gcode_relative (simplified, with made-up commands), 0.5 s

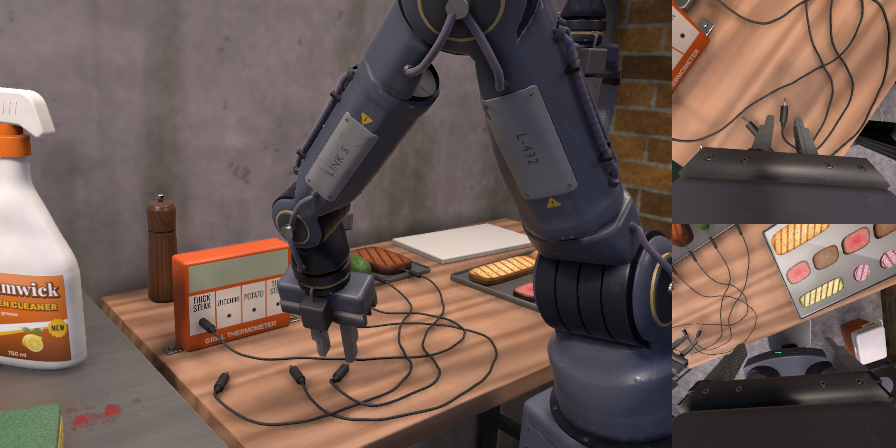R 377 17 326, 0 0 -100, 0 -100 0, 110. L 295 403 51, 30 -25 -92, -66 -75 -1, 28. Camera -410 639 412, 92 -30 -25, -30 -95 2

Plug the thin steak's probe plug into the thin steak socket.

T2 G91 G1 X7.7 Y-6.3 Z-30.7 A-0.1 B0.1 C0.0 S27.8
